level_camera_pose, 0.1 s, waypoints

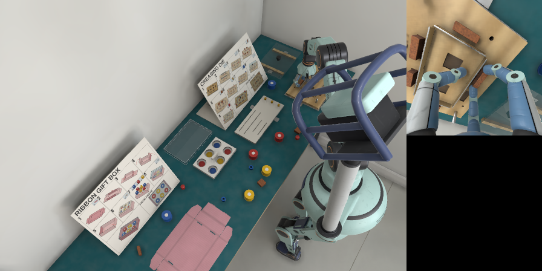R 429 1410 1220, 0 100 0, -80 0 60, 39, tips 0 -25 145, 26 12 146, -25 12 146. Base. Camera 1443, -7 84 54, 100 8 0
R607852555500600500420500560039t500500500i500500500m500500500 B500500500

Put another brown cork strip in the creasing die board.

R607853555500600500419500559024i493499498m507499498 B499500500
